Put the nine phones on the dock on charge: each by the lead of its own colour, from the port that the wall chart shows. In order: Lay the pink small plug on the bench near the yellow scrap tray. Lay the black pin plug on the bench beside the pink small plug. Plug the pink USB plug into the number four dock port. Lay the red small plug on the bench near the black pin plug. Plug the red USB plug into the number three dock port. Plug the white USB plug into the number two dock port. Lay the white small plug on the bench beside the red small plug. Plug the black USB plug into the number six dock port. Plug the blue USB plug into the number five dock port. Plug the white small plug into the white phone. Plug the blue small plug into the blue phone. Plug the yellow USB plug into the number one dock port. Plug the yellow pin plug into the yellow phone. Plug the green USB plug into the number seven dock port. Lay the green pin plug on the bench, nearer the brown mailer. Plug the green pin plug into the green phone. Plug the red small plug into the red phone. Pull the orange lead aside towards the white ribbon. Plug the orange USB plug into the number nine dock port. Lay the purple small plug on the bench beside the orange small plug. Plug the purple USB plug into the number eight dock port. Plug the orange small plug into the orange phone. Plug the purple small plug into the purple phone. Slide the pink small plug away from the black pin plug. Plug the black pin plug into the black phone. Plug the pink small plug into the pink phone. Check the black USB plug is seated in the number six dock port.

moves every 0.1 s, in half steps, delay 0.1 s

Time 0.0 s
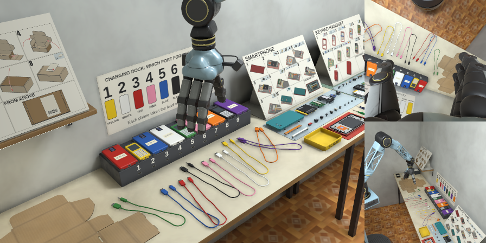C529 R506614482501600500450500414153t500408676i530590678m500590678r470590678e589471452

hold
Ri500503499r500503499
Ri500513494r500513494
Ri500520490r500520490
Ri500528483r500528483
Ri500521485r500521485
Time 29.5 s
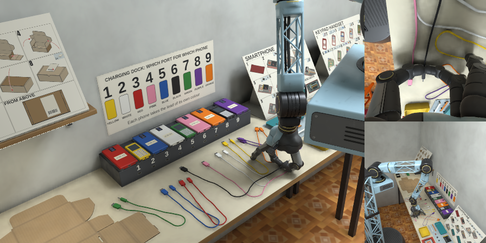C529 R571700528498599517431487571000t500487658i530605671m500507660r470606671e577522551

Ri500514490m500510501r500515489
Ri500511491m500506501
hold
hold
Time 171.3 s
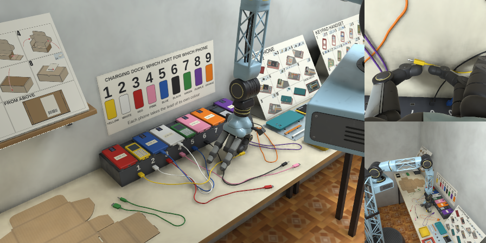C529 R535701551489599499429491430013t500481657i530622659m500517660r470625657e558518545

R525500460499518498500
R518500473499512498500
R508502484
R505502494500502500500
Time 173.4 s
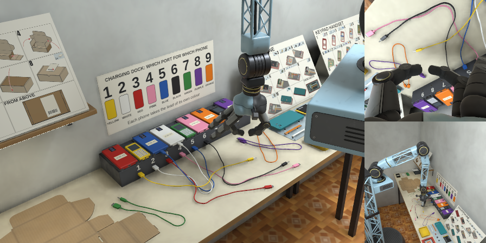C529 R542673543493599509401492507013t500481658i530622659m500517660r470625657e555490533

R502500499502558499500
R503500498502556499500
R503500498500556497500
R502500499500558497500
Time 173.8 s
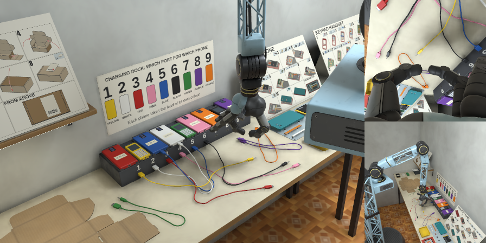C529 R543674543499599511413493549013t500481658i530622659m500517660r470625657e549490530

R502500499502558499500
R503498498500556500500
R504504499499556498500
R502532499499550498500
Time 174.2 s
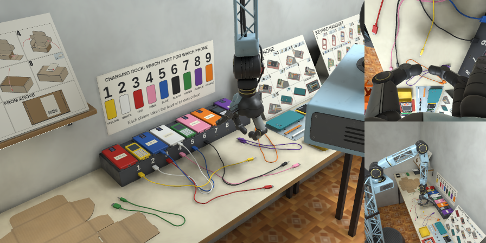C529 R543673542504599510443494582013t500481658i530622659m500517660r470625657e542490527

R502558499500538497500
R504562499500520497500
R503550500500506500500e508548529
R502532499e519530526
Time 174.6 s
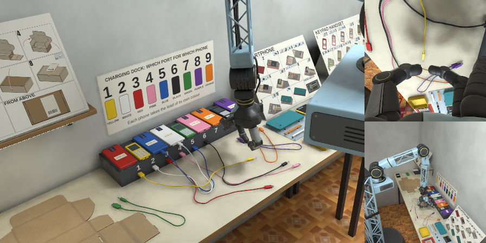C529 R544685542509599508464495593013t500481658i530622659m500517660r470625657e536499527

R502516499e512516514
R500506500e507506507
hold
hold
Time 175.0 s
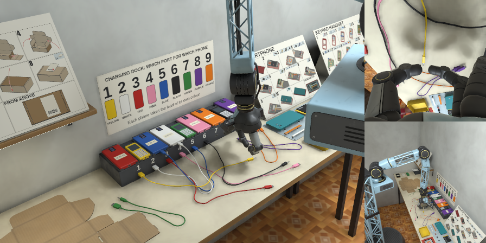C529 R544688542508599508464495593013t500481658i530622659m500517660r470625657e538504531

hold
hold
R488520494500504500500
R480540489500508500500
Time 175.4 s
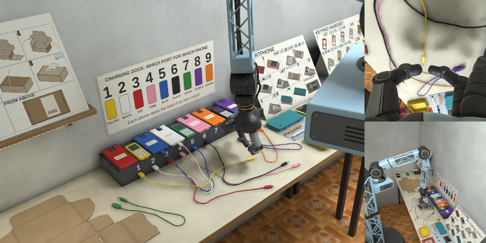C529 R544688542508599509464495593013t500481658i530622659m500517660r470625657e538504531

R481550491
R488546494500502500500
R498536497
R500526500
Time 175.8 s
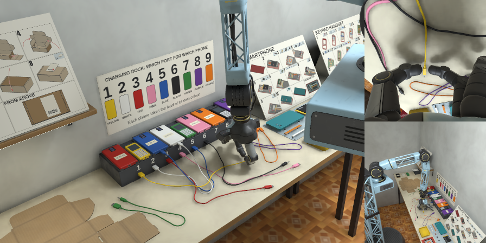C529 R541699541509599508468495595013t500481658i530622659m500517660r470625657e534515532

R500516500
R500508500
hold
Rt500500501
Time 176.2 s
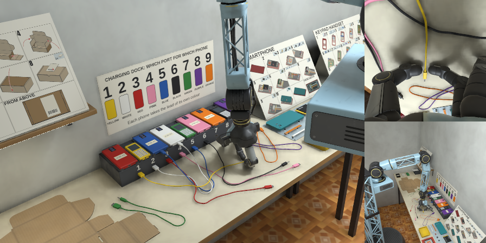C529 R540701540508599508468495595013t500481657i530622659m500517660r470625657e535517533

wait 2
Rt500502501i500502498m500497500
Rt500504501m500495500
Rm500495500
Rt500503501m500495500
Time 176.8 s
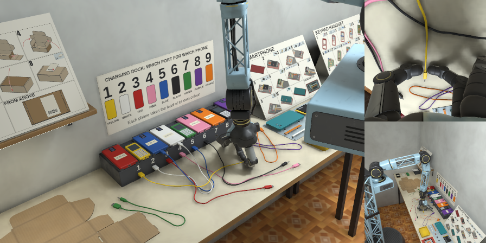C529 R540701540508599508468495594005t500484657i530621660m500513660r470625657e535517533

Rt500503501m500495500
Rt500503501m500495500
Rt500503501
Rt500504501
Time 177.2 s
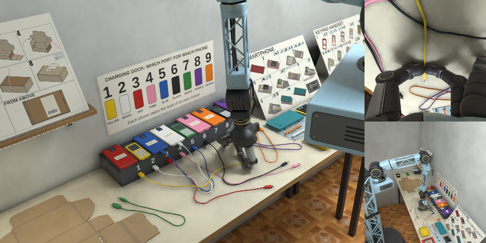C529 R540701540508599508468495594000t500487657i530621660m500508660r470625657e535517533

Rt500501499m500496498r500499501
Rt500502499i500501499m500494497r500496504
R501498502i500500499r500494505
R500488500t500502499i500499500r500495504
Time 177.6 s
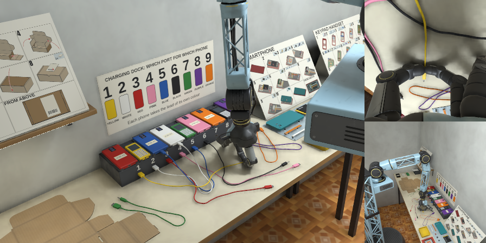C529 R540701540508599508468495594000t500488657i530621661m500508660r470623658e535517533

R500474500
R500460500i500502499m500494497r500495503
R500460500t500503498i500501499m500493496r500492505
R500474500t500504498i500499500m500492496r500492506
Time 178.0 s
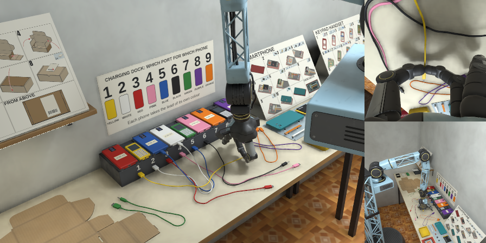C529 R540695541508599508468495594000t500488658i530617664m500507660r470616663e535512532

R500488500i500496503m500492495r500494504
R500496500t500503499i500494504m500495497r500495504
Ri500494504r500497502
Ri500498501r500500501
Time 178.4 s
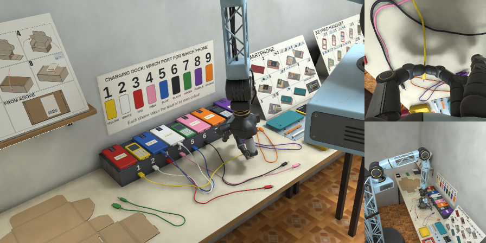C529 R540692540508599508468495594000t500487658i530612667m500507660r470609669e534508530

Ri500499501r500501499
Rr500501499
Rr500501499
R494492499500494500500i500501499
R485478496500480500500
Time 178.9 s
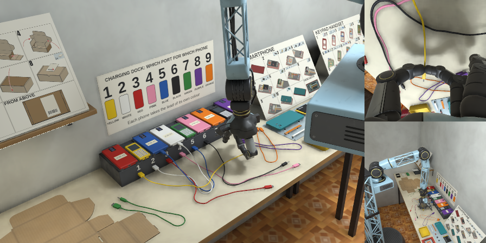C529 R540692540508599508466495594000t500488658i530610668m500507660r470610668e534508530

R475464493500464500500
R466452490500452500500
R460446489500446500500r500501499
R459444487500444500500i500501499r500502498
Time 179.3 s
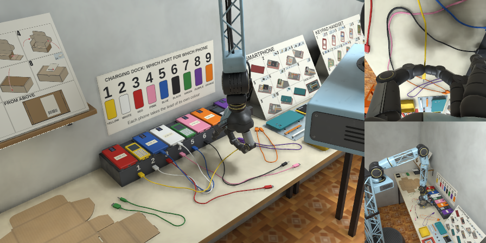C529 R534684539505599510441495581000t500488658i530611667m500507660r470610668e532501526

R455448485498442501500i500502499r500503498
R448452483498442501500i500503498r500503498
R441460478498442501500r500503498
R433466474499444498500i500502499
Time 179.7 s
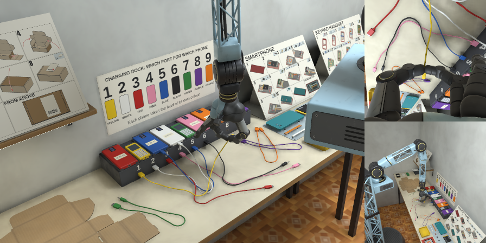C529 R522672535499599511409494542000t500488658i530614666m500507660r470614665e528488516

R426474469499444498500r500502499
R417480463498442501500i500501499
R413486461498442501500i500503497
R409490459499444498500
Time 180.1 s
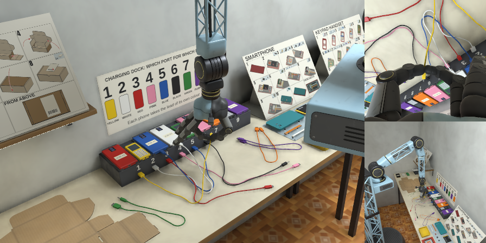C529 R507667529495600509400495505000t500488658i530615665m500507660r470616664e522485508

R403496456500444500500i500506495
R401504457498444501500t500503498
R402516466497444500500m500494497
R397530475497446500500e457544477
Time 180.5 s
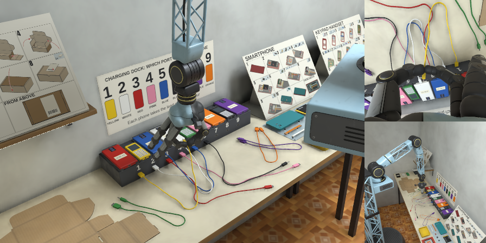C529 R485667520493600505407495462000t500488658i530615665m500507660r470616664e514486499

R400546480497456500500e454560484
R411562485498474501500e455572488
R430560498500488500500e465568496
R452542512e481552504
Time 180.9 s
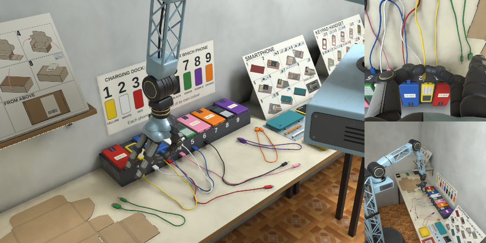C529 R465678516493600501422495438000t500488658i530615665m500507660r470616664e503498495

R473522517e493530507
R489510513e499512506
R495504506e501506504
R497502502500500503500i500504497r500499500e501504504
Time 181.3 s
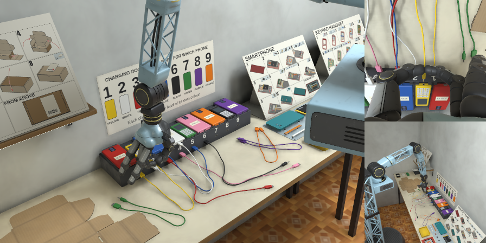C529 R459683519493600501422495438000t500488658i530615665m500507660r470616664e500507495

Ri500503498r500498501e501500502
Ri500502498r500497502
Rr500497502
R500500500i500499501
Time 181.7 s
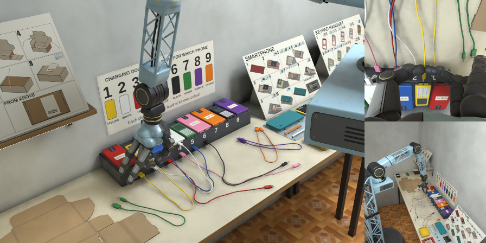C529 R459683519492600501422495438000t500488658i530617663m500507660r470613666e500507495

Ri500496503
Ri500496503r500499501
Ri500499501
R498498504i500499500
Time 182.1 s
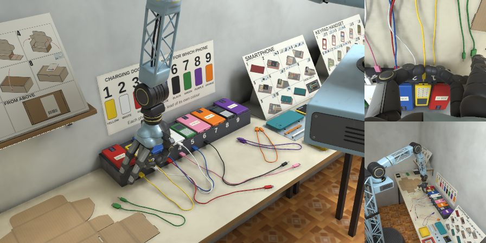C529 R459683519492600501422494438000t500488658i530614666m500507660r470611667e500507495

R493498510
R489498513i500500499
R491502511i500498501
R491506509
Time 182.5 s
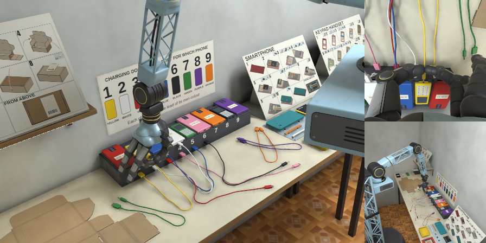C529 R458683521492600501422495438000t500488658i530613666m500507660r470611668e500507496

R495508506
R494504509
R493498510i500499501
R493496510
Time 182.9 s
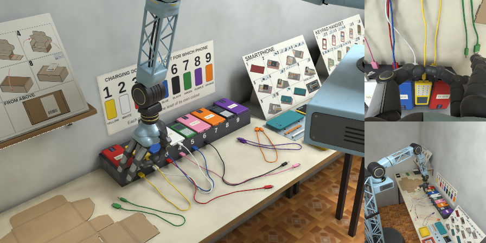C529 R456684523492600501422495438000t500487658i530611667m500507660r470611668e500510497

R493498510
hold
R496498505502500499500t500504498m500493496
Rt500505497m500492495
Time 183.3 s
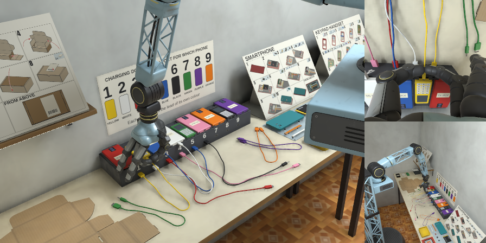C529 R456684524493600501422495438000t500487658i530611668m500507660r470611668e500510497

R497500502500500500500
R498500504m500491495
Rt500506496m500490494r500499500
Ri500499501m500489493r500498501
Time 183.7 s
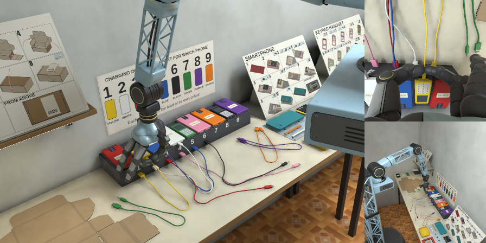C529 R455684524493600501422495438000t500487658i530611668m500507660r470611668e500510496

R498500504498496504500t500507496i500498501
R501498504493492510500i500497502m500488493r500498501
R502498506488492514500t500508495m500487492r500498502
R502498506484496516500t500506496m500490494r500498501
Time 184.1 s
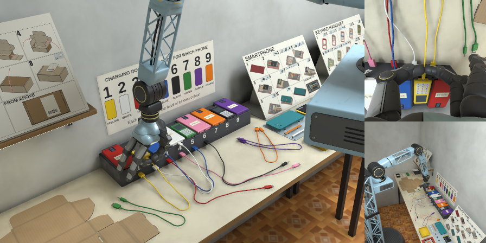C529 R456684524487599496425488435000t500487658i530608669m500507660r470608669e506510505

R497500507487502516500t500504498i500501499m500494497r500501500
R494500512489506515500i500504497r500504498
R492498516491508511500m500493496r500505497
R488496518
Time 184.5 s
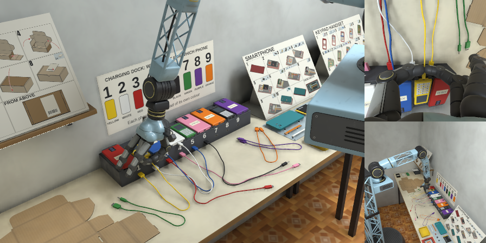C529 R455684524479597489425476438000t500487658i530610668m500507661r470611668e516512517

R487496516t500505497m500491495r500503498
Rt500506497r500500499
Rt500506496i500499501m500490494r500500499
hold
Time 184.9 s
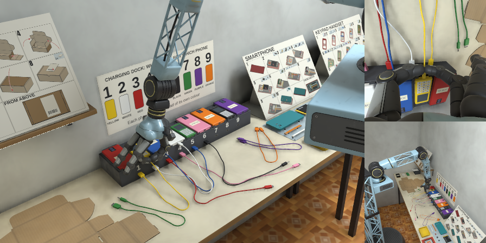C529 R454684525477597488425475439000t500487658i530612667m500507661r470612667e518513520

Rt500507496i500498502m500488493r500497502
hold
Rt500508495i500497502m500487492r500496503
R497498507i500498501r500497502
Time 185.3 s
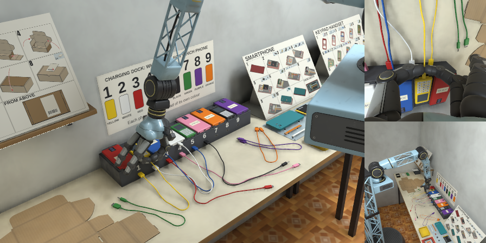C529 R454684525477597488425474439000t500487658i530610669m500507661r470609668e519514520

R502500499t500509495m500486491r500497502
R504500495t500510494i500498501m500485490r500497502
R504500495i500496502m500484490r500496502
Ri500495503r500495503
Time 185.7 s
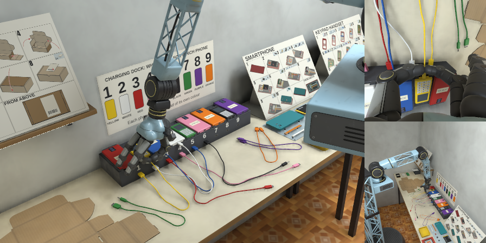C529 R454684525477597488425474439000t500488658i530607670m500507661r470606670e519513520

R503500498t500511493i500493504m500483489r500493503
Ri500493503m500482488r500494503
Rt500512492m500481487
Ri500498501
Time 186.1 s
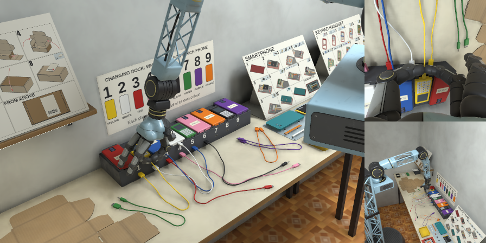C529 R454684525477597488425474439000t500488658i530598674m500507661r470599674e519513520

Rt500511493i500503499m500483488r500502499
R502498499t500504496i500512494m500493494r500512493
Rt500496499i500516490m500505498r500516490
R505498497t500494500i500516489m500509499r500521486
R507494493t500493500i500515488m500510500r500516488
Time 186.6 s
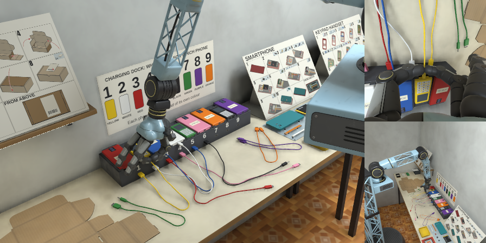C529 R454684525477597488425474439000t500486657i530611667m500509659r470611667e519513520

R507490490t500495500i500511492m500507501r500511492
R502476479502498499500t500498500m500502501
R489454464505492497500i500503498
R465452444508484494500
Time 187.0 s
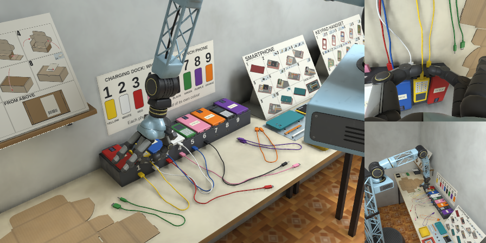C529 R455680521477597489426475438013t500481658i530624657m500517660r470625657e519510518

R442472421511476492500e431472409
R425490408515472490500e420492398
R419496403517470490500e421500392
R423508405517472493500e426514396
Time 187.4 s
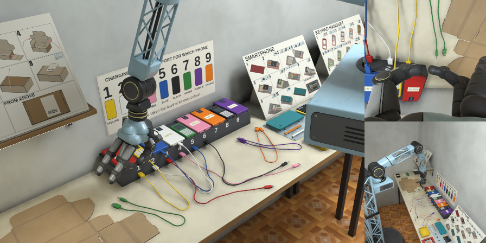C529 R442674505485599494437485424013t500481658i530625657m500516660r470625657e506503501

R434536417515478494500e429540403
R449558438510484497500e440558422
R472558464504492499500
R491544487
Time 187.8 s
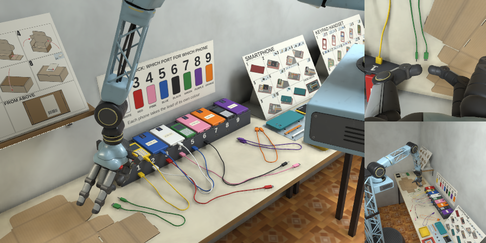C529 R429685489489599501449495414013t500481658i530625657m500516660r470625657e490513480

R498524497
R499512498
hold
hold
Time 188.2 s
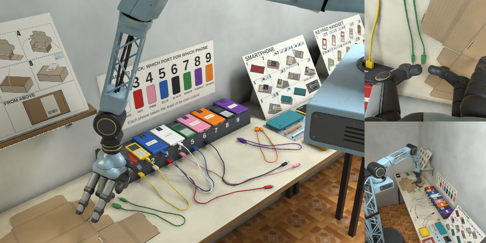C529 R429688488489599501449495414013t500481658i530625657m500516660r470625657e489516480

hold
R500500500
hold
hold
R511520495500502500500
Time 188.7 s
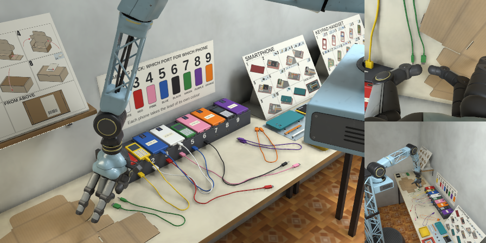C529 R429688488489599501449495414013t500481658i530625657m500516660r470625657e488517479

R520540491500506500500
R520550491
R512546496
R504538499
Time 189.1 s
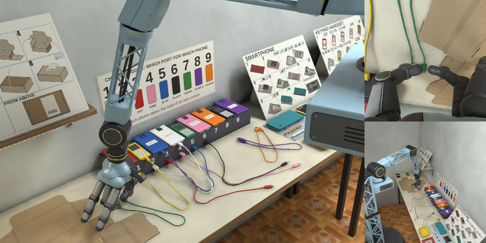C529 R432696486489599501447495415013t500481658i530625657m500516660r470625657e487521478

R502526499
R500514500
R500508500
R500506500
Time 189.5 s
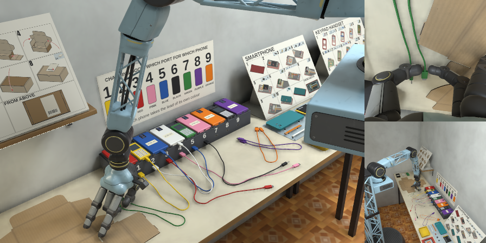C529 R432701486489599501447495415012t500481657i530625657m500516660r470625657e486527478

hold
hold
Rt500503501m500496500
Rt500504501m500495500
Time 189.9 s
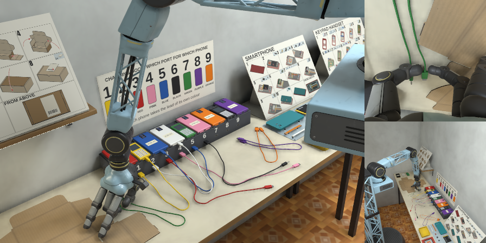C529 R432701486489599502447495416012t500482657i530625657m500516660r470625657e486527477

Rt500504501m500495500
Rt500504501m500495500
Rt500503501m500495500
Rt500503501m500495500
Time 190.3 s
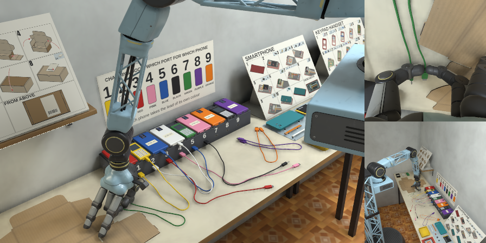C529 R432701487489599502447495416000t500487657i530625657m500509660r470625657e486527478

Rt500504500m500495500
Rm500495500
Rt500502499m500495498r500499501
Rt500507496i500496503m500487492r500496503
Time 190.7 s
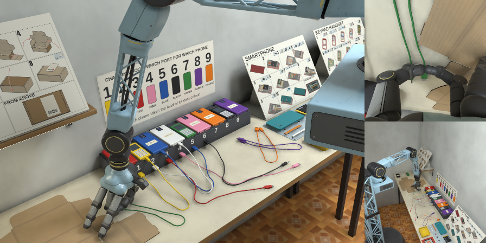C529 R432701487489599501447495415000t500488658i530625657m500507661r470625657e486527478

Rt500512492i500492506m500480486r500492507
Rt500513492i500492506m500478485r500493506
R500498500t500513492i500492506r500492506
R500488500t500512493i500492506m500481487r500492506
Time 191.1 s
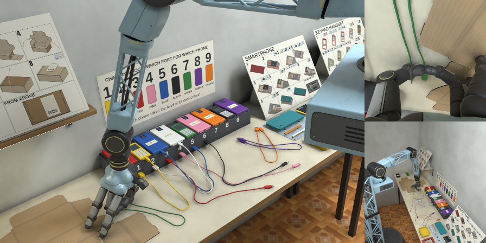C529 R432701486489599501447495415000t500488658i530619661m500507660r470618663e486527478

R500474500t500510494i500492506m500484489r500492506
R500460500t500508495i500492505m500487492r500492505
R500462500t500506497i500492505m500491495r500496503
R500474500t500503498i500492505m500494497r500501499
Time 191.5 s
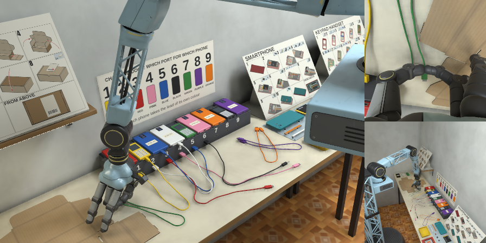C529 R432695486488599501447495415000t500488658i530609668m500507661r470608670e487522478

R500488500i500497502r500502498
Rt500504498i500502499r500505496
Rt500505497i500503498m500493495
Ri500501500m500492495
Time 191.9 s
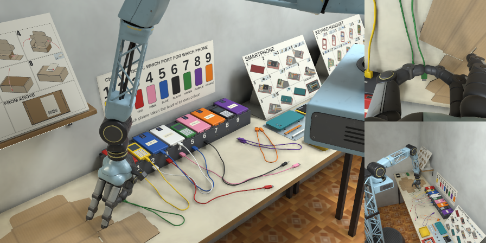C529 R432693486489599501447495415000t500487658i530606671m500507661r470607671e487519478

Rt500506497i500498501m500491495r500505496
Ri500495502m500490494r500503498
Rt500507496i500496502r500502499
R506484498500502500500i500495503m500489493r500502499
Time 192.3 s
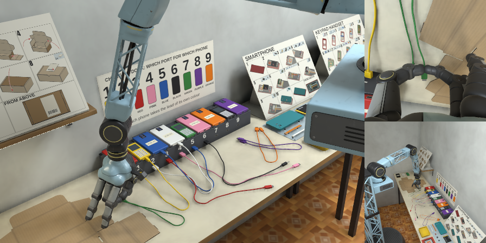C529 R432693486489599501447495415000t500488658i530602672m500507661r470609669e487519478

R518458494500504500500i500494503r500499500
R533430491500504500500i500494503
R547408491499506498500i500496502
R560400494499508498500t500508495m500488492r500503498
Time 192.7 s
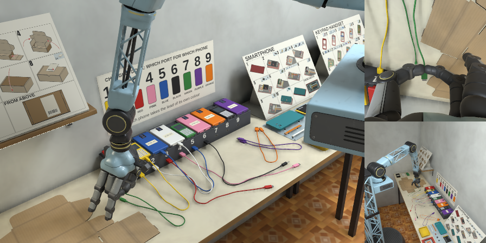C529 R437682485488599502445495417000t500488658i530597675m500507661r470604673e489510477

R570402499500508497500t500509495i500498501m500486491
R580410505500506497500t500510494i500499500m500485490
R584416511499506498500i500501500m500484490
R593426520498506497500i500502499m500483489r500505497
